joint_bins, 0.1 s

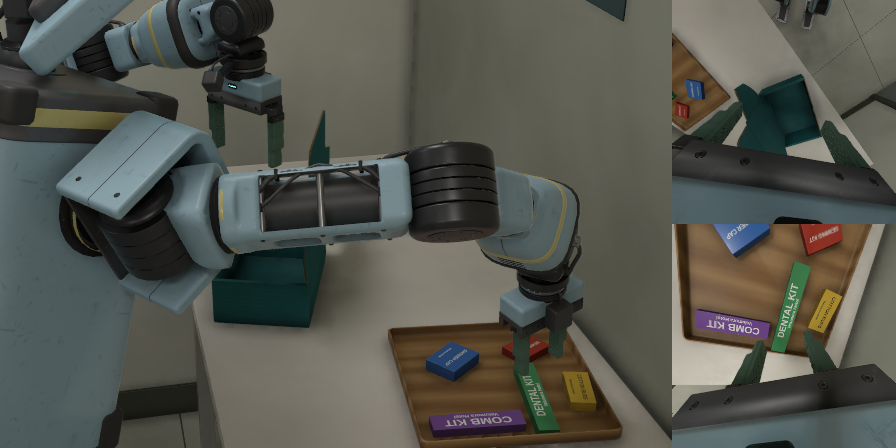R joints -46 121 32 83 110 -49 119, 513 -496 109, 15 3 -99, 95 -30 13, 52. L joints 107 9 -69 93 90 -111 84, 433 -8 319, 0 0 -100, 0 100 0, 110. Torso joints 472. Base. Camera -653 -1102 937, 69 58 -44, 65 -76 1

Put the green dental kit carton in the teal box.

115 139 134 108 146 124 143 121 128 128 128 128 128 128 127 255 128 128 128 128
